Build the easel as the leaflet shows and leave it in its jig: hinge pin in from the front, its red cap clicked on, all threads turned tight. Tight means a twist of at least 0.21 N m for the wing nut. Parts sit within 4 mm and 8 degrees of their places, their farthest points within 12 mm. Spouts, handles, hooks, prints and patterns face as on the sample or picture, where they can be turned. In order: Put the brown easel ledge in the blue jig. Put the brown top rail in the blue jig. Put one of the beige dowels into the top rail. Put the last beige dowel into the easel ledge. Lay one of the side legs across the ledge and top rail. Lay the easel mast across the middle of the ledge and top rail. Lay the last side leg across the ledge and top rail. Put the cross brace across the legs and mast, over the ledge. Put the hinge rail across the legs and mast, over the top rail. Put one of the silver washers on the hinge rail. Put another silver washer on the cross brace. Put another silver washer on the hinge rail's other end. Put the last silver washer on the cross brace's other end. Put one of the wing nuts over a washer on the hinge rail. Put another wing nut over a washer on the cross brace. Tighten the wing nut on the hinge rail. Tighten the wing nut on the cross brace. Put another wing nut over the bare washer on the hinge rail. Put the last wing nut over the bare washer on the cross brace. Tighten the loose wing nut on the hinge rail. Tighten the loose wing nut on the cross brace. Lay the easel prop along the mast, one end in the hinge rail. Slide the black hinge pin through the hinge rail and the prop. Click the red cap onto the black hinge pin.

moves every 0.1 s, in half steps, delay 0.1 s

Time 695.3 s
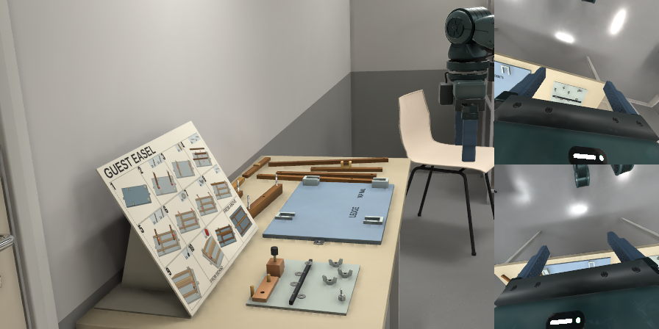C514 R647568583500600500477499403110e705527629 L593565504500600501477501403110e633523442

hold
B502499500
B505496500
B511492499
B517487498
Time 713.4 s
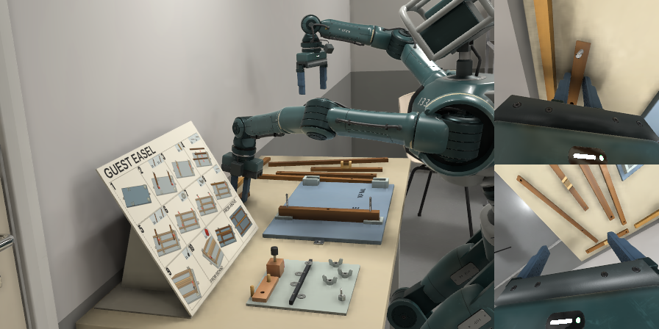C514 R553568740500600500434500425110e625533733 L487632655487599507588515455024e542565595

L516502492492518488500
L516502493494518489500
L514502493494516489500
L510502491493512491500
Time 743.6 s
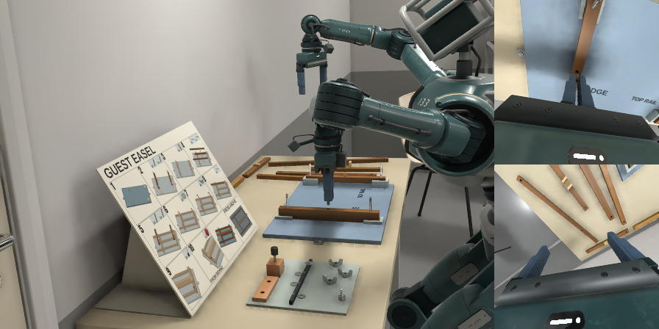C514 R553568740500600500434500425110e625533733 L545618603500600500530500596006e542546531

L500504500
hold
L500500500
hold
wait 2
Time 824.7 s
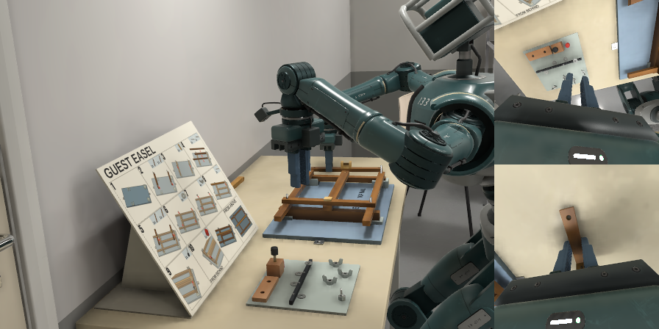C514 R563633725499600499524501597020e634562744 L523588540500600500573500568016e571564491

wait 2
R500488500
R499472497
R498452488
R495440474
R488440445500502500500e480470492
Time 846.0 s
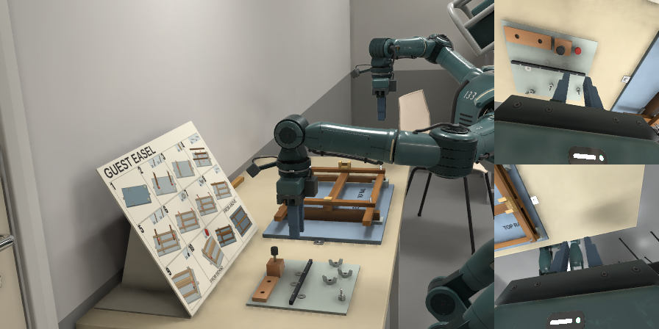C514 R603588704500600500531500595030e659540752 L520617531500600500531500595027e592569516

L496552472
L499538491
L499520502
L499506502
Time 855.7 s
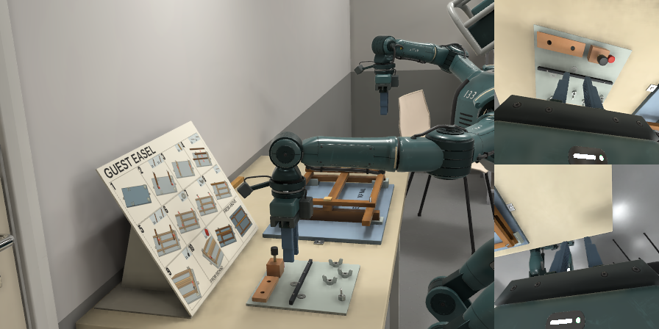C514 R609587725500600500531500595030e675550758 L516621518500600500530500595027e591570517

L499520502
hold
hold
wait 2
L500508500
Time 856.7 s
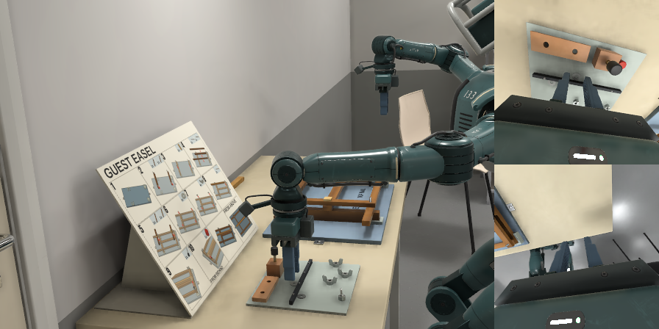C514 R609587725500600500531500595030e675550758 L516630518500600500530500595027e591572517

L500524500
L500514500
hold
L500506500498500499500
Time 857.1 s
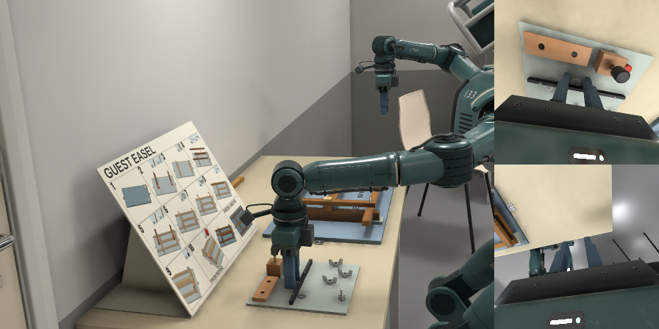C514 R609587726500600500531500595030e675550758 L516632518500600500530500595027e591573517

L500506500498500499473
L500506500500500500500
hold
hold
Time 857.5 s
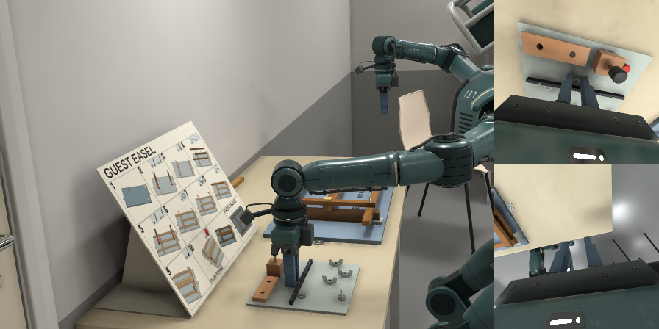C514 R609588726500600500531500595030e675550758 L516632518499600500530500595016e591573517

hold
hold
L501492498
L502476501
L510454517
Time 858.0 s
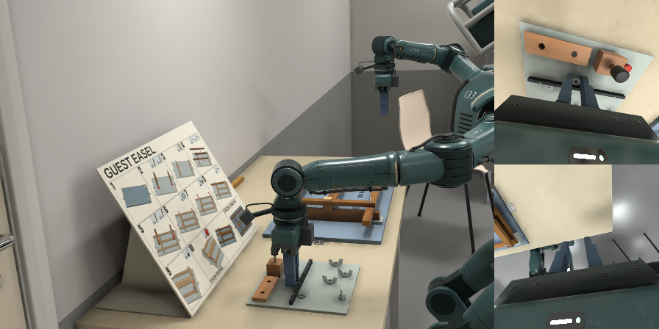C514 R609587725500600500531500595030e675550758 L516629518500600500530501596016e591572516

L521444539
L534456566
L547476586
Re500502500 L552486595e519492486
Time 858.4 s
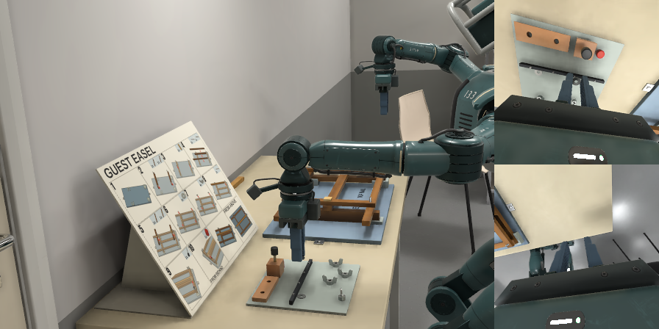C514 R609587725500600500531500595030e675550758 L523621531499600499530501595016e595570513

L552486599e509490493
L552486599
L552486599
L552488599
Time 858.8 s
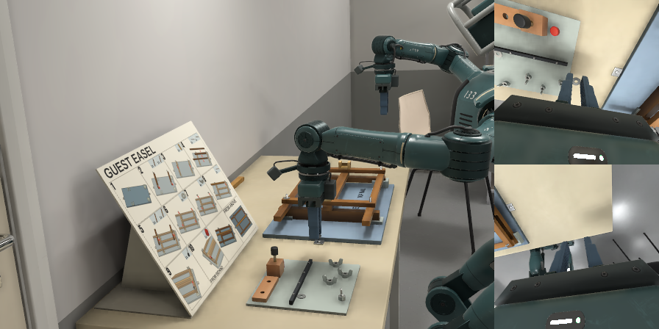C514 R609587725500600500531500595030e674550758 L534618552499600499530501596016e596569512

L552488599
L551486597
L551486597
L551486597e464488535
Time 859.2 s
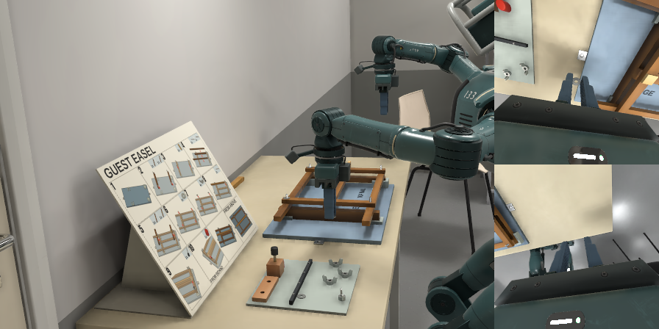C514 R609587725500600500531500595030e674550758 L545615573499600499530501595016e592568516

L551486597e463482537
L551486597
L551486598
L551488597
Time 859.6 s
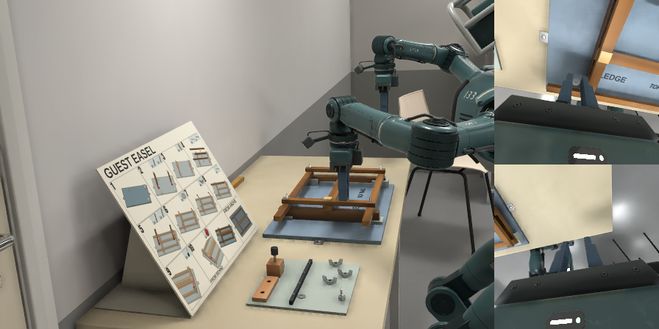C514 R609587725500600500531500595030e674550758 L556612594499600500530501596016e583565526

L551486597
L551486597
L549486596
L549486598e464480589
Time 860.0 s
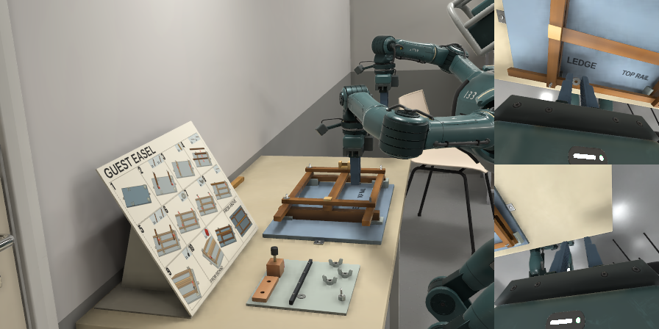C514 R609587725500600500531500595030e674550758 L566609615499600500530501595016e573563542

L551486598e470476596
L553486597
L551488597
L551486598
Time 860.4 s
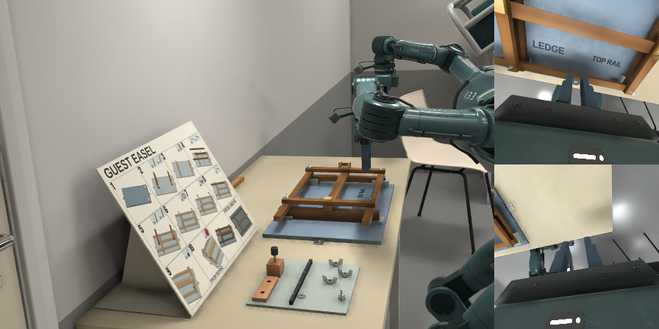C514 R609587725500600500531500595030e674550758 L577606637500600500530501595016e567558563

L551486598
L551486597
L548492593
L540512577
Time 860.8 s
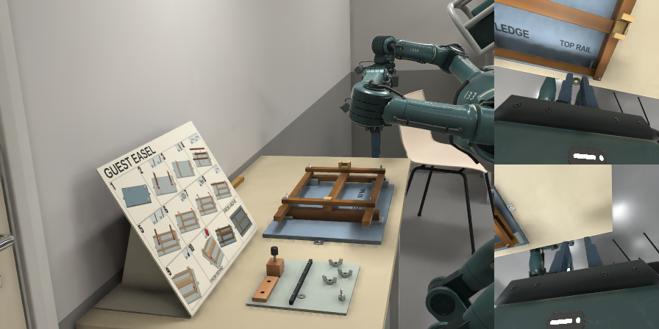C514 R609587725500600500531500595030e674550758 L588604658500600500530500596016e568555586

L529534555
L517538528
L504528510
L500516500
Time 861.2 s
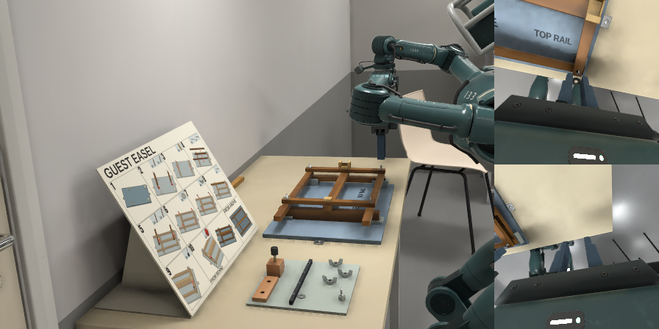C514 R609587725500600500531500595030e674550758 L592610665500600500530500596016e570558594

L498510499
L500506500
L500504500
hold
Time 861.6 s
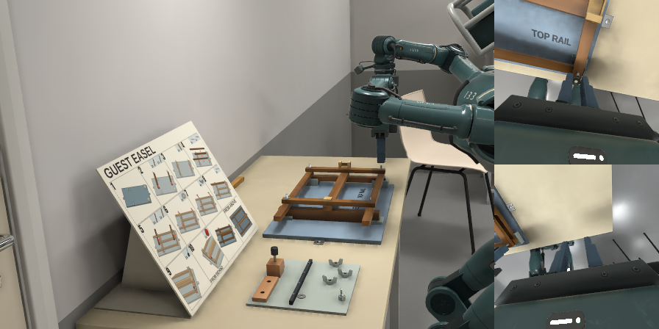C514 R609587725500600500531500595030e674550758 L592612665500600500530500595016e569559594

hold
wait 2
L494504504
L489508506501500498500
L491510505
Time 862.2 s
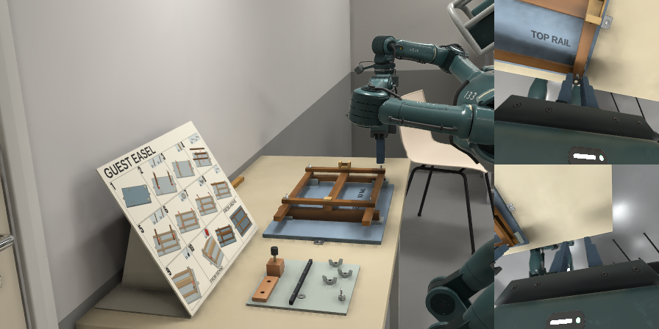C514 R609587725500600500531500595030e674550758 L591613666500600500530500595016e569559595

L497508503
L502508501
L502508501
L500508500
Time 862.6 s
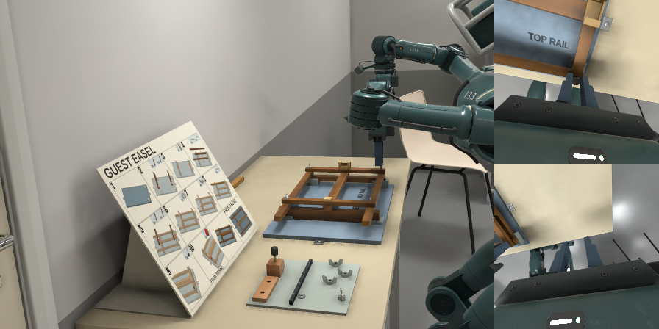C514 R609587725500600500531500595030e674550758 L590615666500600500530500595016e569560595

L498506499
L498504499
hold
hold
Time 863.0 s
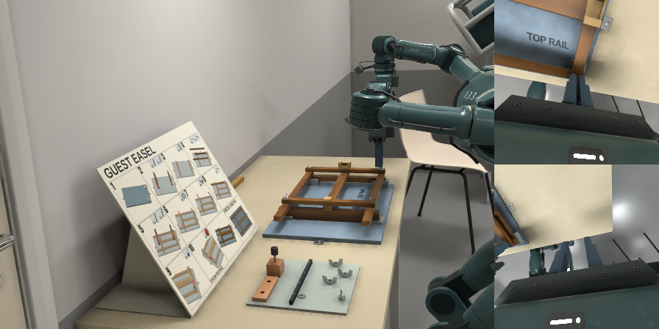C514 R609587725500600500531500595030e674550758 L590615666500600501530499595004e569561595

hold
hold
L500506500
L500510500
L500512500
L500516500
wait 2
L500518500
L499520502
L500522500
L502520501
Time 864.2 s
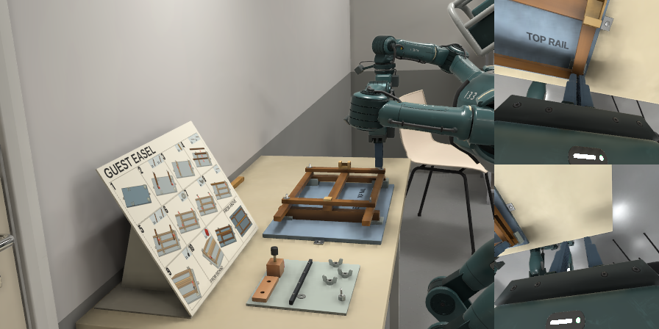C514 R609587725500600500531500595030e674550758 L590616666500600500530500595004e569561595

L500518500
L498516499
L498512499
L500510500
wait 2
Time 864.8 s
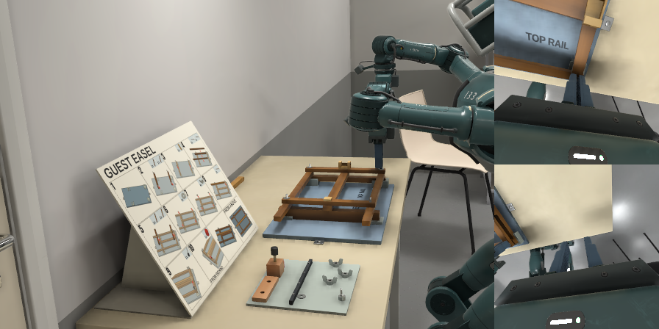C514 R609587725500600500531500595030e674550758 L590616666500600501530499595004e569561595

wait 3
L500512500
L500514500
L500516500
L499520502
L499522502
L499522502
L502522501
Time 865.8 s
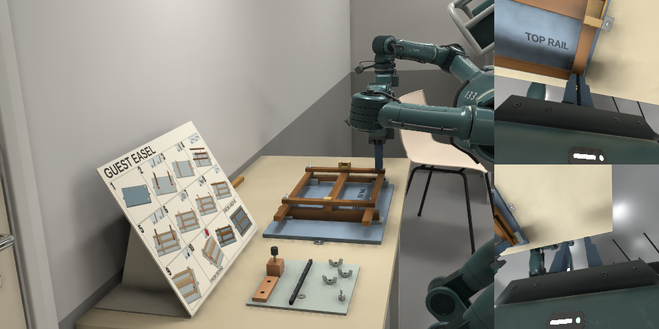C514 R609587725500600500531500595030e674550758 L590617666500600500530500595004e569562595

hold
L501520498
hold
L501516498
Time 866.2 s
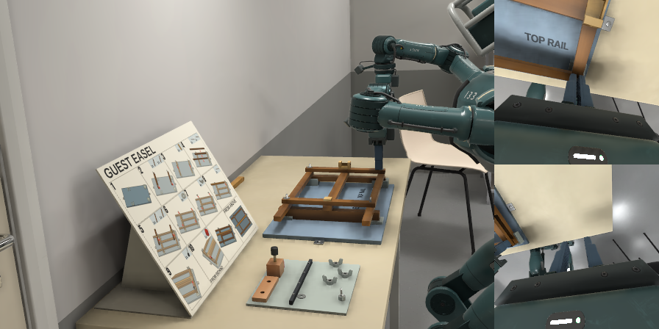C514 R609587725500600500531500595030e674550758 L590617666500600501530499595004e569562595

L500512500
L500506500
L500502500
L500500500
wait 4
L500500500500500500520
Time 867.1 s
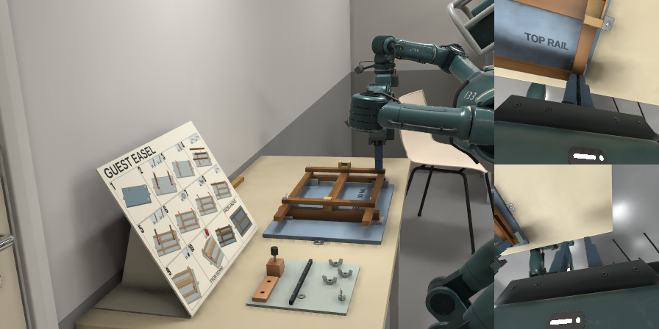C514 R609587725500600500531500595030e674550758 L590617666500600500530500595004e569562595

hold
hold
hold
hold
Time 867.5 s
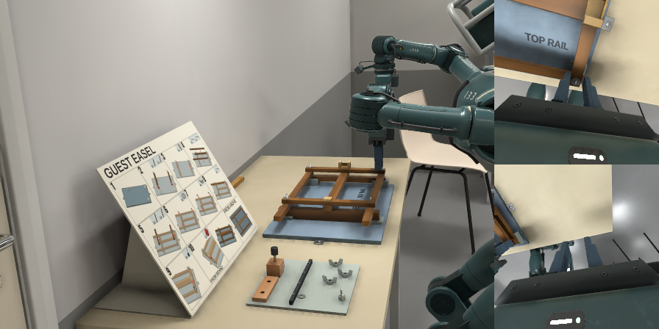C514 R609587725500600500531500595030e674550758 L590617666500600500530500595024e569562595

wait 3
L500488500
L499472497
L493452484
L486444466500500500503
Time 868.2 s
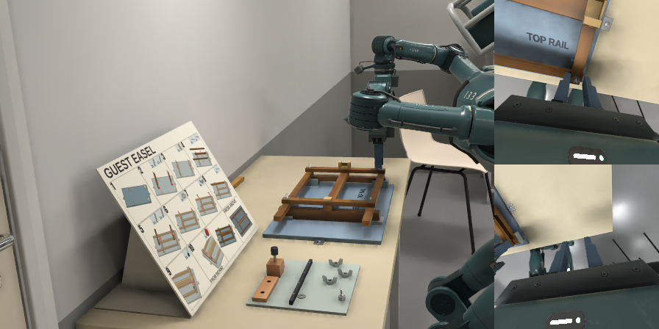C514 R609587725500600500531500595030e674550758 L590613666500600500530499595024e569559593

L472462437
L461490411
L455504399
L455506398
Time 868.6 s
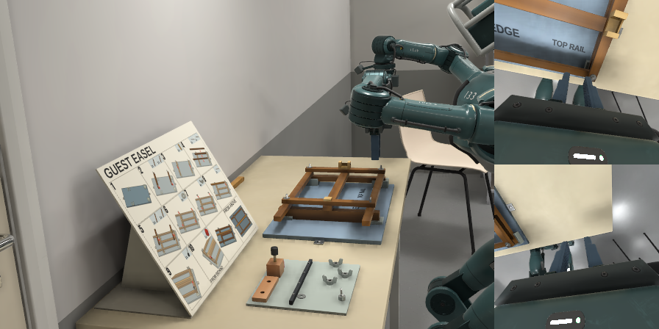C514 R609587725500600500531500595030e674550758 L582607648500600501530499595027e567558575

L455504399
L455504399e515504394
L455504398
L455504398
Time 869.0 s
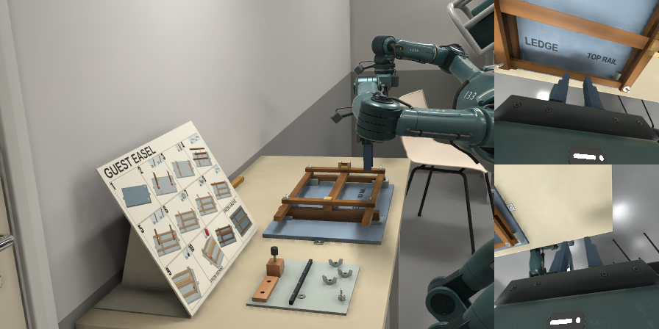C514 R609587725500600500531500595030e674550758 L573608626500600501530499595027e570560551

L457506400
L457506400
L455504399
L453504399
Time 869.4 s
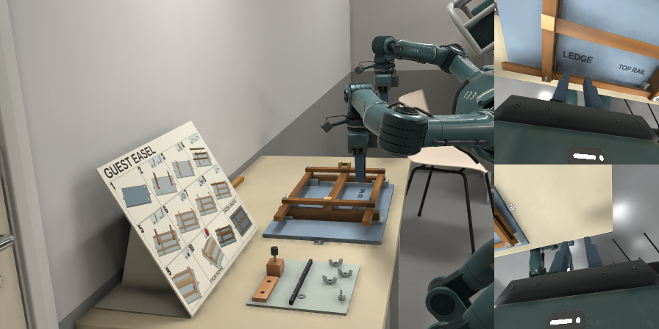C514 R609587725500600500531500595030e675550758 L565609607501600501530499595027e579563531

L455504399
L457504400
L455504399
L453504399
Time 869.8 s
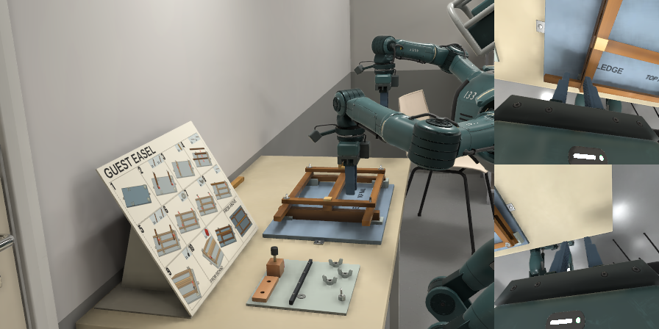C514 R609587725500600500531500595030e675550758 L555610585501600501530499595027e590567518

L455504399
L455504398e541498469
L455504398
L455504399499500502500
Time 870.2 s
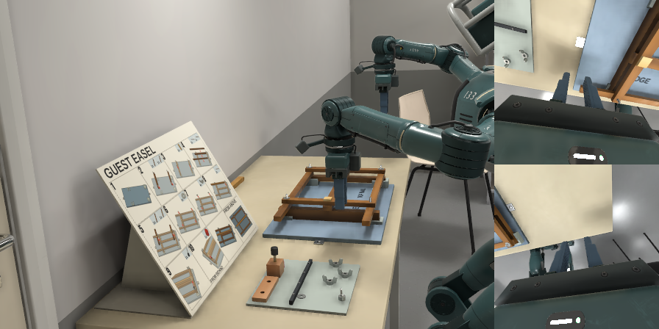C514 R609587725500600500531500595030e674550758 L545611560501600501530499595027e599567510

L455506399
L455504399
L455502399
L455504398
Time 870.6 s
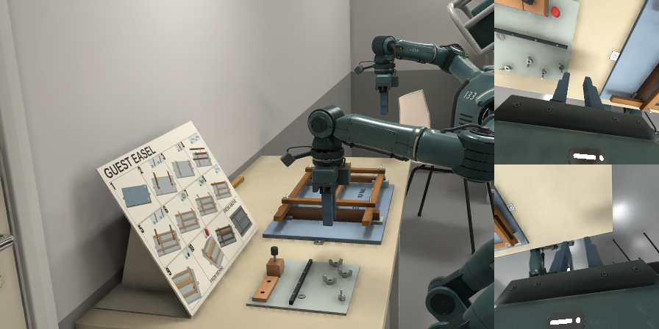C514 R609587725500600500531500595030e674550758 L535612538500600501530499596027e602569508

L455506399
L454504401
L452504400
L455508404
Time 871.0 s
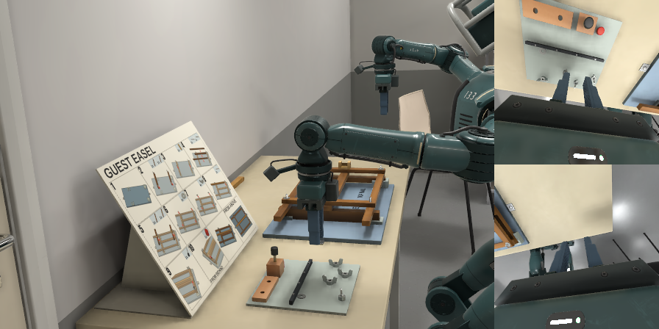C514 R609587725500600500531500595030e674550758 L527612519500600501530499596027e599569510

L464530425
L475552451
L486552475
L494538493
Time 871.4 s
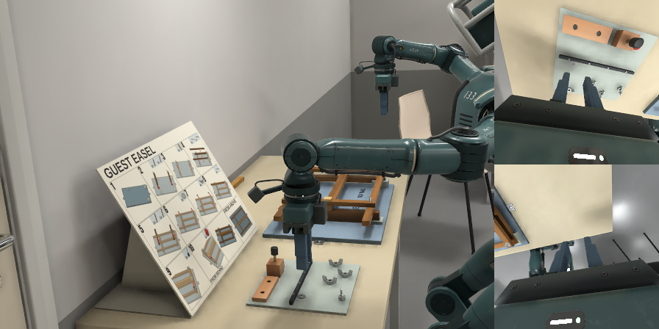C514 R609587725500600500531500595030e674550758 L521621504501600500530500596027e595570513

L497520501
hold
hold
hold
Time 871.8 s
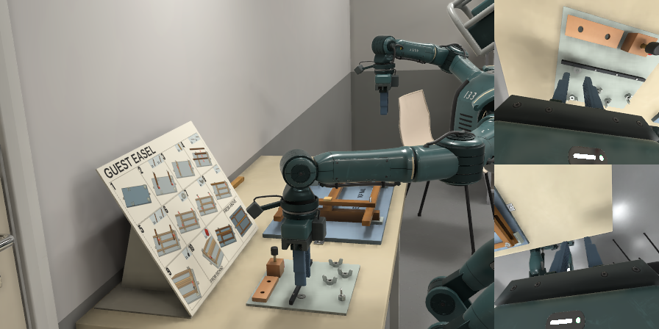C514 R609587725500600500531500595030e674550758 L521624504500600500530500595027e595571513

hold
L499510502
L499520502
L500530500
L500536500e501502498
